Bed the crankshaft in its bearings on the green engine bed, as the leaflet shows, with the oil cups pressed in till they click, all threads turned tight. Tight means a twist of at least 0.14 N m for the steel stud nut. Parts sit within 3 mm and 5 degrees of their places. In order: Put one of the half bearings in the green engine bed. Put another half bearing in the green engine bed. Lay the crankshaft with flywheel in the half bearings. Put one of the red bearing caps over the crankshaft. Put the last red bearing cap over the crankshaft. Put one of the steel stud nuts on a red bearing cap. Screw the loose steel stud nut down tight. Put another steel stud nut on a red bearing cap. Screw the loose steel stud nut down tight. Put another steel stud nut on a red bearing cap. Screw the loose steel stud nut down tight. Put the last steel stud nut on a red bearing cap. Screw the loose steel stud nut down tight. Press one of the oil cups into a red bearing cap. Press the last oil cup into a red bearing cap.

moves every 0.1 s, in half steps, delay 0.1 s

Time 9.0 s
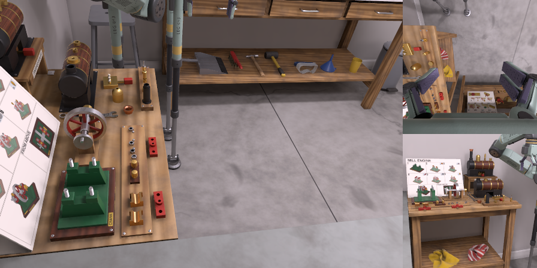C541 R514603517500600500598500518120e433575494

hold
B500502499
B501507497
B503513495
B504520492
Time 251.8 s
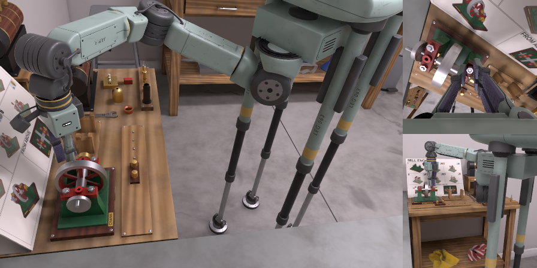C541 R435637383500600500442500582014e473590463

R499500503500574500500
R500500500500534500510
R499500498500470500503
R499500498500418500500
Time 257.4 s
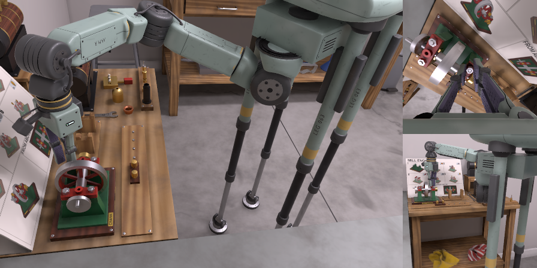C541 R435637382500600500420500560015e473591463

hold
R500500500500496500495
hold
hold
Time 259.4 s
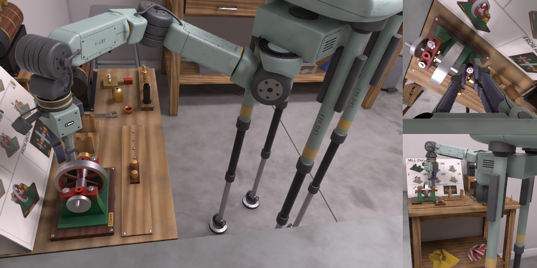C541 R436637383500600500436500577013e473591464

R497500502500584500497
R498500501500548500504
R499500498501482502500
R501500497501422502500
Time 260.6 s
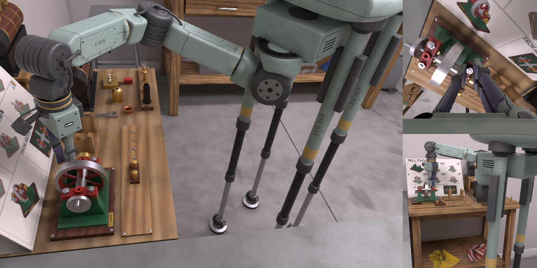C541 R435637383500600500436500577013e473591463

R499498503500584500497
R501498502500548500504
R500498500500482500500
R501498497500422500500
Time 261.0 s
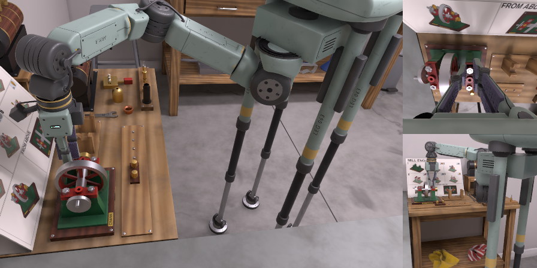C541 R435637383500600500478500598014e474588464

R501502497502394499500
R502502496502390499500
R503500498500416500500
R502500499500452500493
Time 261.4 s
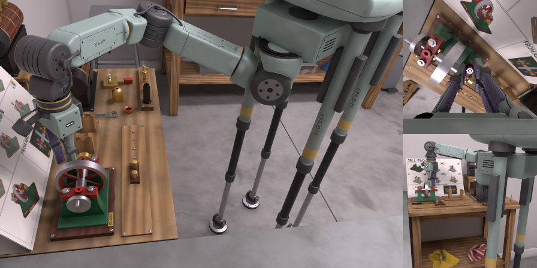C541 R436637382500600500416500554017e473592463

R498500501500520500500
R498500501500578500500
R497500502500610500500e504490502
R499500503500610500500
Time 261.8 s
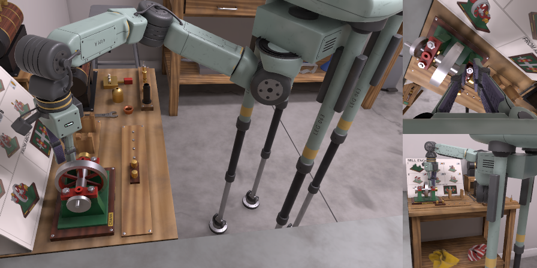C541 R435637383500600500435500576013e473591463

R499500503500586500500
R501500502500546500504
R500500500500480500500
R501500497500420500500
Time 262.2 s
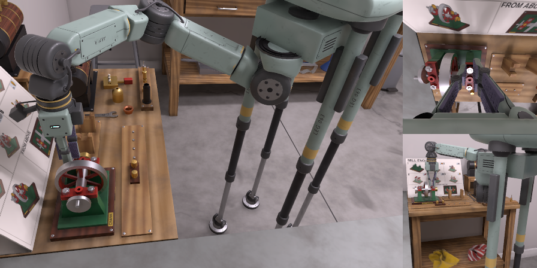C541 R435637383500600500472500596017e473589464

R501500497500392500500
R502500496500392500500
R502500496500416500500
R502500499500452500493
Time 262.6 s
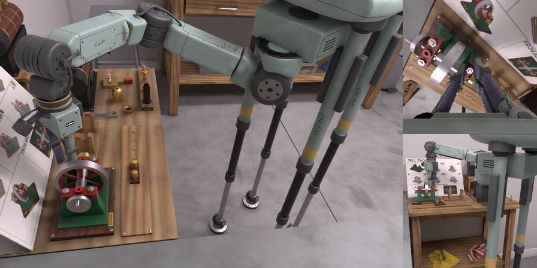C541 R436637382500600500416500555017e472593463

R498500501500518500500
R497500502500578500500
R499500503500608500500
R499500503500610500500
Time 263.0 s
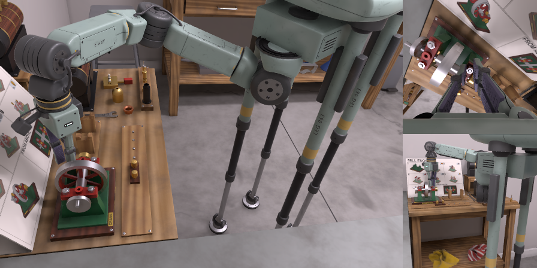C541 R435637383500600500436500577014e473592463

R499500503500584500500
R498500501500546500510
R499500498500482500504
R501500497500422500500
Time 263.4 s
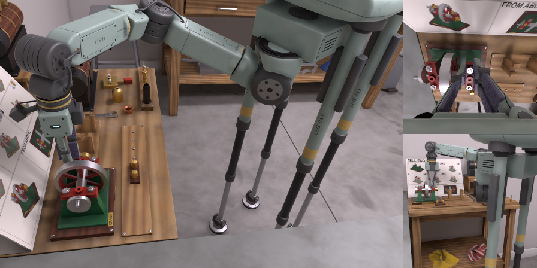C541 R435637383500600500479500598016e474589464

R502500496500392500500
R503500498500394500493
R502500499500424500500
R502500499500460500500
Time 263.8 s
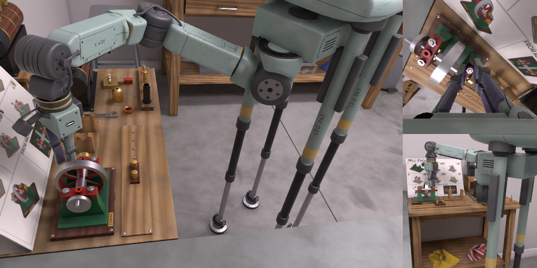C541 R436637382500600500420500560014e473592463

R499500498500484500500
R499500498
hold
hold
R497500499499546503500
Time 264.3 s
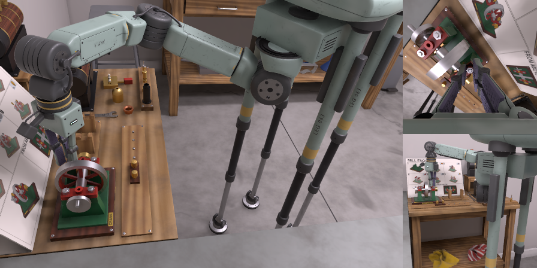C541 R436637382501600500414500550013e472593463

R496500500501592502500
R497500502500614500500
R497500502500610500500
R497500502499580503500
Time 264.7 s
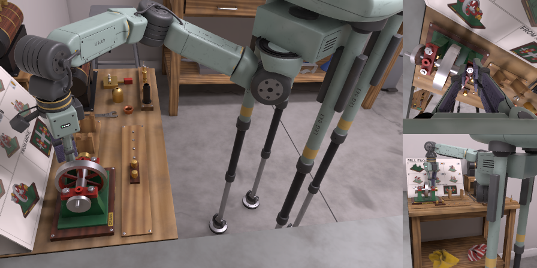C541 R435637383501600500458500591013e473589463

R498500501501534502510
R497500499500472500504
R499500498500420500500
R501500497500392500500
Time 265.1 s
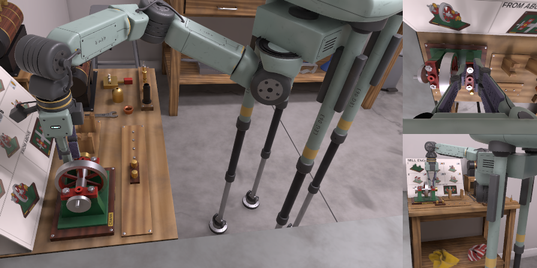C541 R435637383500600500473500596017e474589463

R502500496500394500500
R503500498500416500500
R502500499500452500487
R500500500500520500500
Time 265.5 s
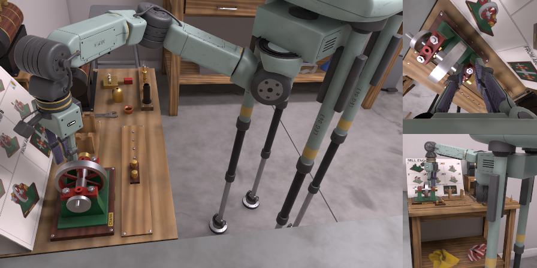C541 R436637382500600500416500554021e472592463

R498500501500580500500
R497500502500606500500
R498500504500608500500e505488504
R499500503500586500497
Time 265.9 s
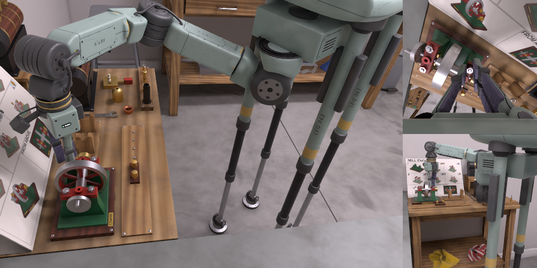C541 R435637383500600500444500583013e473590463

R501500502500546500504
R500500500500480500500
R501500497500422500500
R502500496500392500500
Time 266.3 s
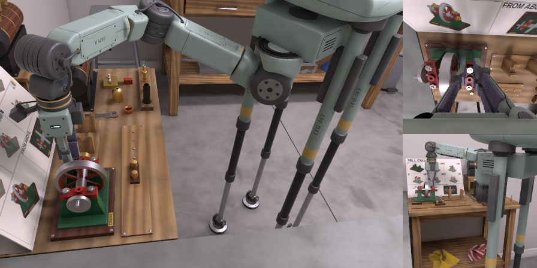C541 R435637383500600500465500594017e473590464

R502500496500390500500
R502500499500416500500
R502500499500454500493
R500502500500518500500
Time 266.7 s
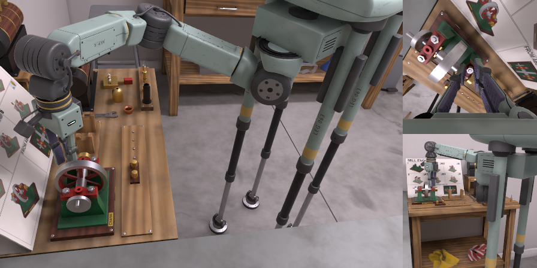C541 R436637382500600500414500551017e472593463

R498500501500578500500
R497500502500610500500
R498500504500610500500
R499500503500584500500
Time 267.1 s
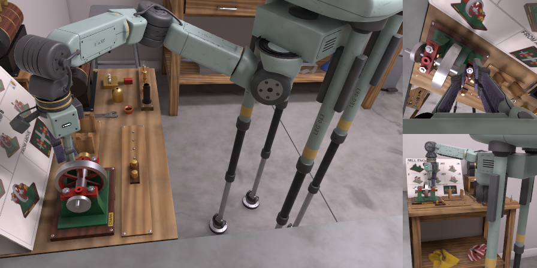C541 R435637383500600500444500583013e473591463

R501500502500548500510
R502500499500480500504
R501500497500420500500
R501500497500392500500
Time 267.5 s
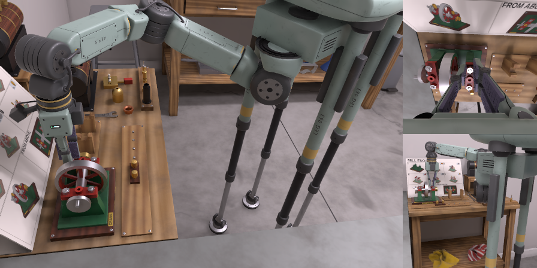C541 R435637383500600499465501594017e473590464

R502500496501392502500
R502500496501416502500
R502500499500452500493
R499500503500520500500
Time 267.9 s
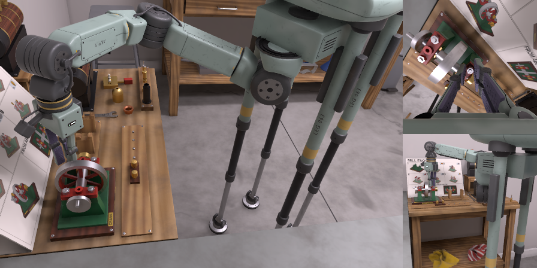C541 R436637382500600500414500551016e472593463

R498500501500578500500
R499500503500606500500
R499500503500610500500
R499500503500584500500
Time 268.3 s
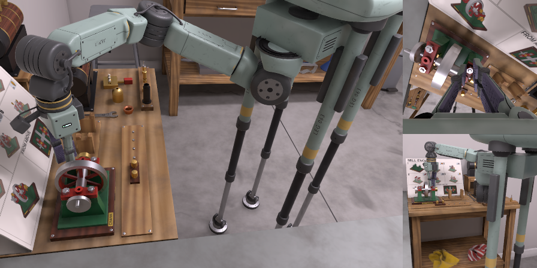C541 R435637383500600500452500588013e473589464

R499500503500548500504
R500500500500482500500
R501500497500422500500
R502500496500392500500
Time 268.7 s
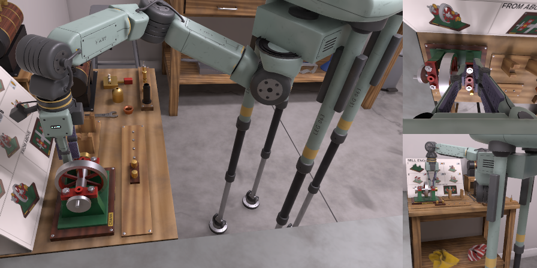C541 R435637383500600500473500596016e474589464

R502500496502390499500
R502500499502416499500
R502500499500452500493
R500500500500520500500e500502500
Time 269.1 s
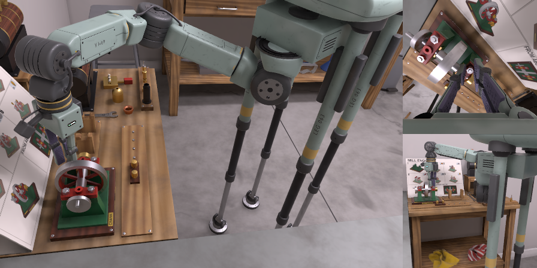C541 R436637382500600500414500551017e472592463

R498500501500580500500
R498500501500608500500
R498500504500608500500
R499500503500586500500
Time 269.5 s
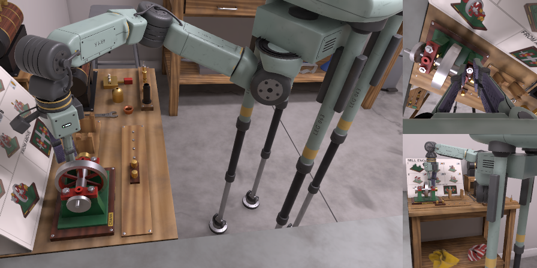C541 R435637383500600500444500583013e473591463

R498500501500548500510
R500500500500482500503
R501500497500422500500
R502500496500392500500
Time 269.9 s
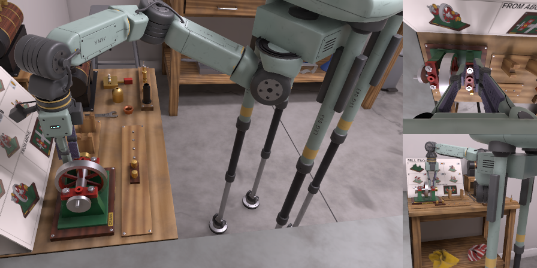C541 R435637383500600500465500594016e473590464

R502500496500392500493
R502500499500422500500
R502500499500460500500
R500500500500486500500
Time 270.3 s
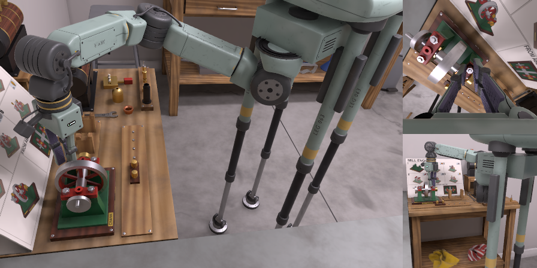C541 R436637382500600500415500553014e472593463

hold
hold
R497500499500546500500
R497500502500592500500
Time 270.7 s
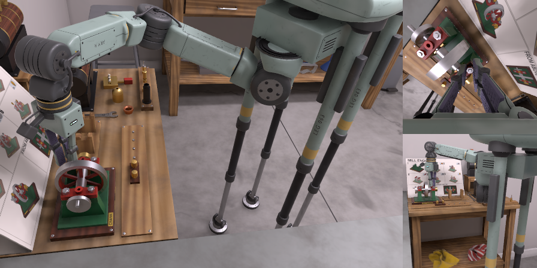C541 R436637382500600500414500551013e472593463

R497500502501612502500
R497500502501610502500
R497500502501578502500
R498500501500532500510
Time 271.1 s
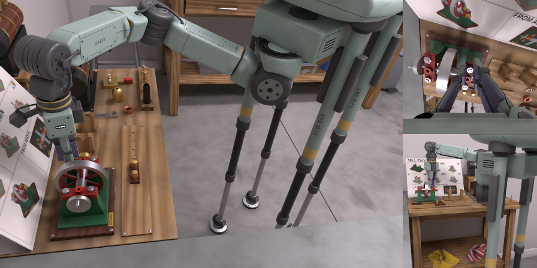C541 R435637383501600500475500597013e474589463

R497500499500470500504
R499500498498418501500
R502500496499394503500
R503500498501394502500
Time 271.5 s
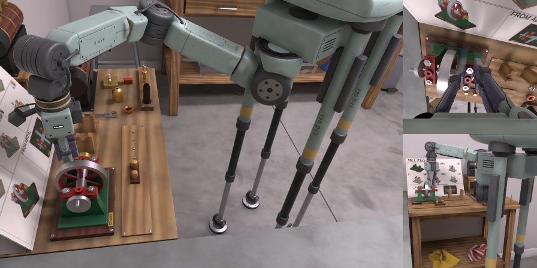C541 R435637383500600499446501584017e473591464

R503500498500418500500
R502500499500454500493
R500500500500518500500e499502498
R498500501500578500500
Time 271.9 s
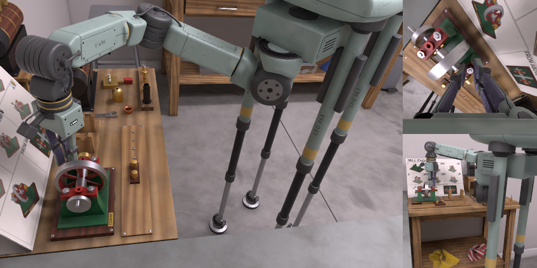C541 R436637382500600500414500550013e472593463

R498500504500606500500
R498500504500608500500
R499500503500586500500
R501498502500546500504
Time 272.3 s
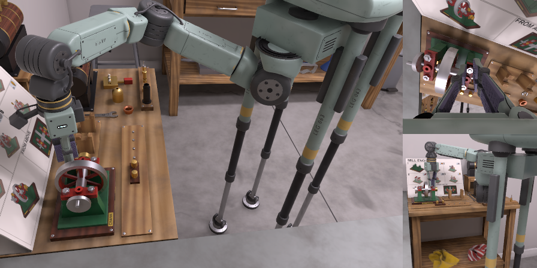C541 R435637383500600500462500592012e473590464

R500498500500482500500
R501500497500422500500
R502502496502392499500
R502500496502390499500
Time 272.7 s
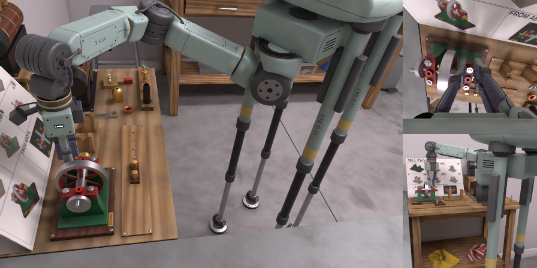C541 R435637383500600500447500585017e473591463

R501500497500414500500
R502500499500452500493
R500500500500520500500
R498500501500578500500
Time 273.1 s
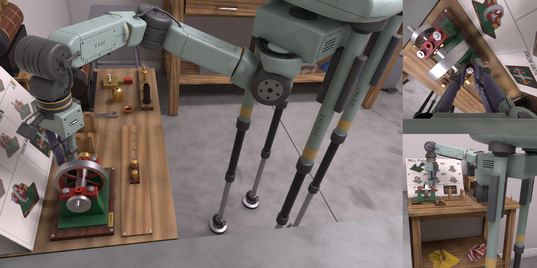C541 R436637382500600500413500549017e472593463

R499500503500606500500
R498500504500610500500
R499500503500584500500
R501500502500550500510
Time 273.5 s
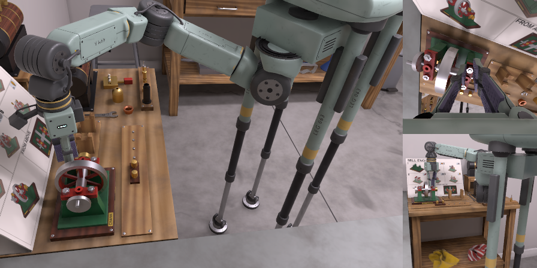C541 R435637383500600500460500592013e473590463

R502500499500482500503
R501500497500420500500
R501500497500392500500
R501500497500392500500
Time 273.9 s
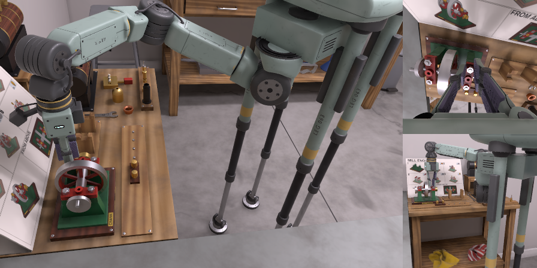C541 R435637383500600500455500589017e473590463

R503500498500416500500
R502500499500454500493
R500500500500518500500
R498500501500578500500e502492499
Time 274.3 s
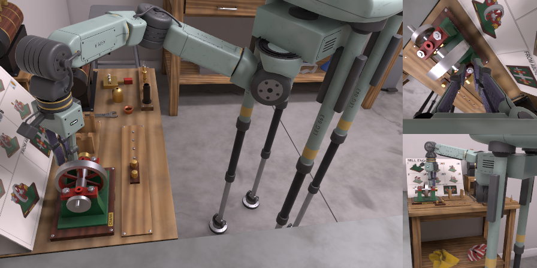C541 R436637382500600500413500550014e472592463

R497500502500608500500
R497500502500612500500
R497500502500588500500
R497500502501550502510
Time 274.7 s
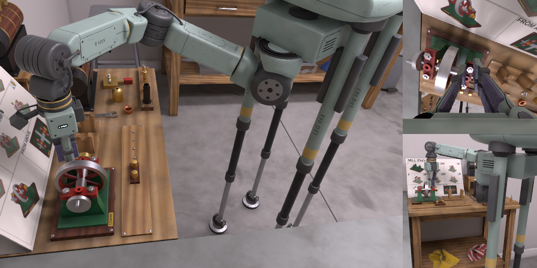C541 R436637383501600500467500595013e473590464

R497500499501484502504
R499500498501424502500
R501500497500396500500
R502500496500392500500
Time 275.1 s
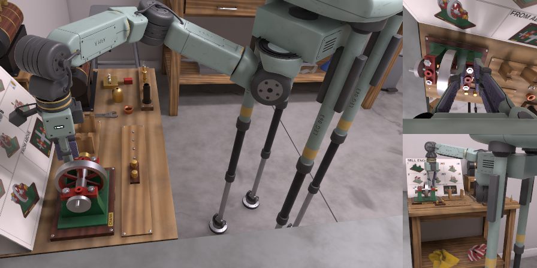C541 R435637383500600500456500590017e473590463

R502500496500416500500
R502500499500450500493
R498500501500518500500
R498500501500578500500
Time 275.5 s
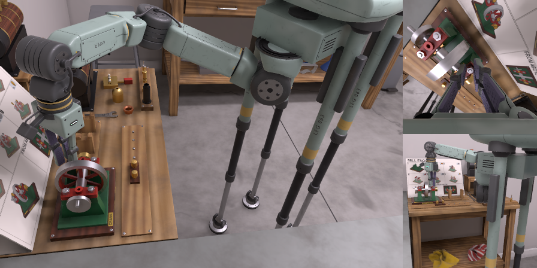C541 R436637382500600500413500550013e472593463

R497500502500608500500
R498500504500610500497
R499500503500586500497
R501500502500548500504
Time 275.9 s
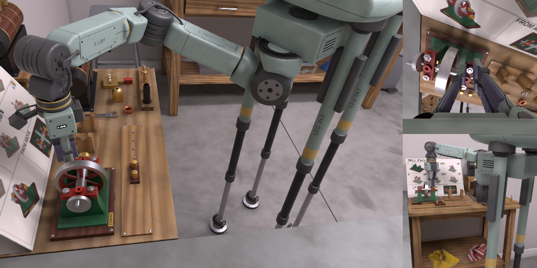C541 R435637383500600500469500595013e474589464

R500498500500480500500
R501498497500422500500
R502500496500392500500
R502502496500392500493
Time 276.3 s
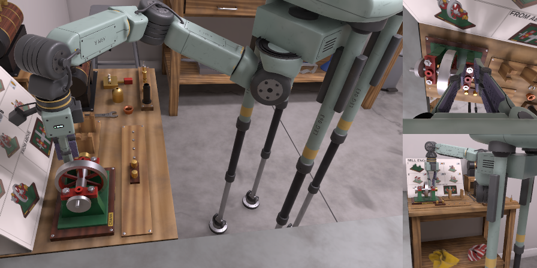C541 R435637383500600500456500590017e473590463

R502502499500424500500
R502500499500460500500
R502500499500484500500
hold
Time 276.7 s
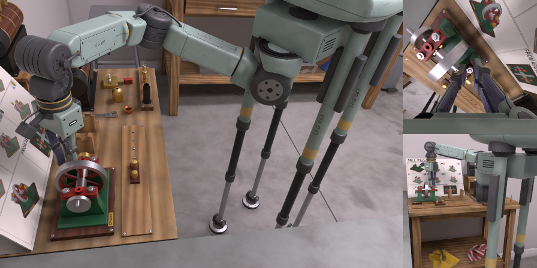C541 R436637382500600500414500551014e472593463

hold
hold
hold
R498500501500546500500e500500500
R498500501500592500500
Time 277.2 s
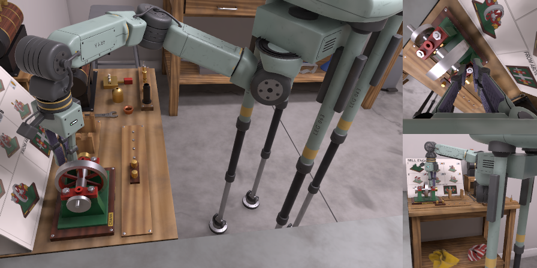C541 R436637382500600500415500553013e472593463

R497500502500614500500
R499500503500608500500
R499500503500574500500
R500498500500532500510
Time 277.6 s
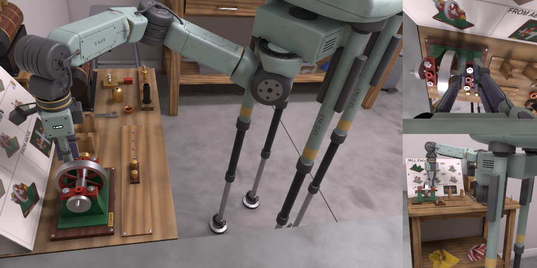C541 R435637383500600500475500597013e473590464

R499498498500470500504
R501500497500416500500
R502502499500392500500
R503500498500394500500
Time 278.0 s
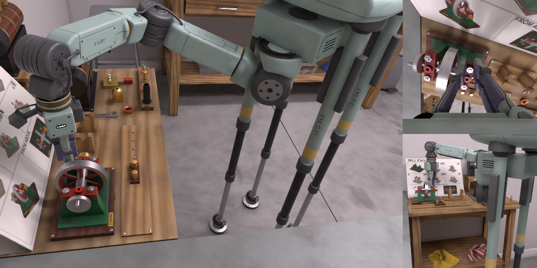C541 R435637383500600500446500584017e473591463

R503500498500416500500
R501500497500450500493
R497500499500518500500
R498500501500578500500
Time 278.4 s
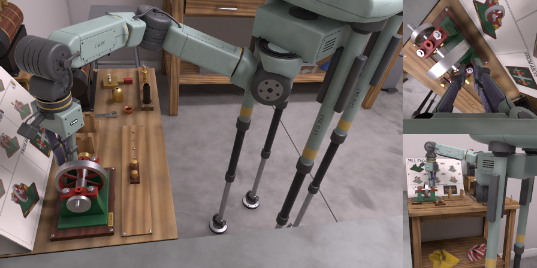C541 R436637382500600500413500549014e472593463

R499500503500610500500
R499500503500608500500
R499500503500584500500
R501500502500546500504
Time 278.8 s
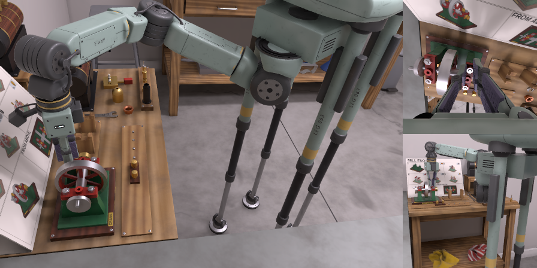C541 R435637383500600500474500597012e473590464

R500500500500480500500
R501498497500422500500
R501498497500392500500
R502500496501392502500
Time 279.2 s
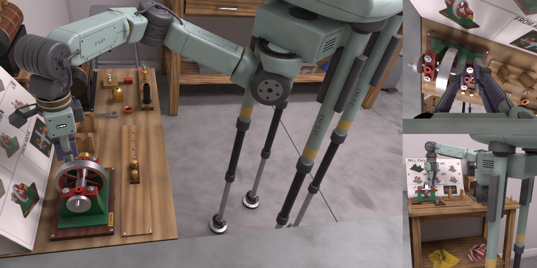C541 R435637383500600500446500584017e473591464

R503502498501418502500
R502500499500454500493
R498500501500518500500
R497500502500578500500
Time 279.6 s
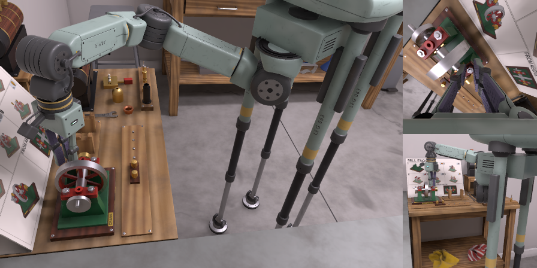C541 R436637382500600500414500550014e472593463

R498500501500608500500
R498500504500610500500e504488502
R499500503500584500500
R498500501500548500510
